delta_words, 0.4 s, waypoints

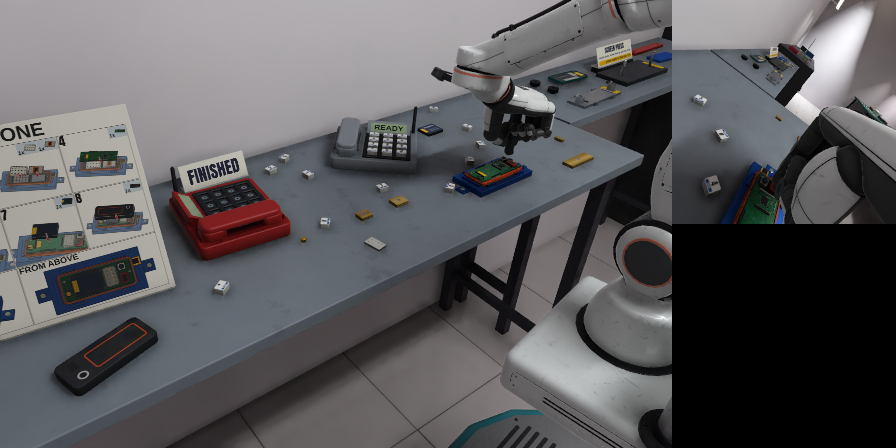R 391 552 1111, 16 98 14, 77 -22 60, 0, tips 31 63 115, 24 70 177, 9 62 106, -14 57 94, -32 55 85. Base. Camera 616, 1 56 83, 100 -2 0

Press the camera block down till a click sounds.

R left 3 down 4 away 5 tipright 1t499499499i500499500m500500500r500500500l500500500 B500500500
